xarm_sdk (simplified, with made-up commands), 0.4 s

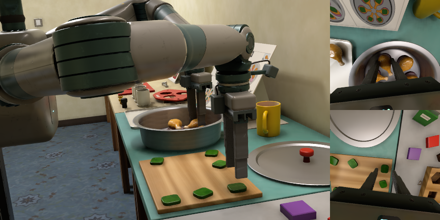R 522 -420 65, 0 0 -100, -5 -100 0, 52. L 567 39 38, 0 0 -100, 25 -97 0, 44. Base. Camera 243 -1159 391, 17 96 -24, 98 -20 -7
right.set_servo_cartesian([521.9, -420.4, 65.4, 180.0, -0.1, -3.0])
right.set_gripper_position(343)
left.set_servo_cartesian([566.5, 38.6, 38.0, -179.8, 0.1, 14.4])
left.set_gripper_position(294)
base.move(0.0, 0.0, 0.0)

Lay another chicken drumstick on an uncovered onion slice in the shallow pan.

right.set_servo_cartesian([521.9, -420.4, 65.2, 179.9, -0.1, -3.0])
left.set_servo_cartesian([566.7, 39.8, 33.9, -179.9, 0.1, 14.3])
left.set_gripper_position(276)
